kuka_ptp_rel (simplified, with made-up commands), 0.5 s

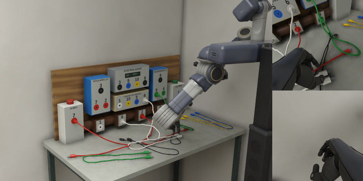R joints -4 112 -128 88 81 -115 161, 496 -147 298, 33 -44 -84, 14 -85 50, 13, tips 17 27 106, 17 67 107, 6 43 74, -10 40 66, -21 39 59. L joints 91 49 -126 109 13 -42 72, 419 192 40, 8 -36 -93, -97 -23 0, 12, tips 15 -28 124, 15 -66 125, 6 -44 74, -10 -40 66, -21 -39 59. Torso joints 644. Base. Camera -1180 1073 769, 90 -35 -26, -36 -93 1

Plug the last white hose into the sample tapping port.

R: PTP_REL {A1 -0.05, A2 -0.06, A3 -0.05, A4 -0.21, A5 -0.06, A6 0.05, A7 -0.17}
R: GRIP(13.2)
L: PTP_REL {A1 -0.39, A2 -3.58, A3 -1.29, A4 -4.29, A5 -4.18, A6 0.63, A7 0.62}
L: GRIP(12.4)
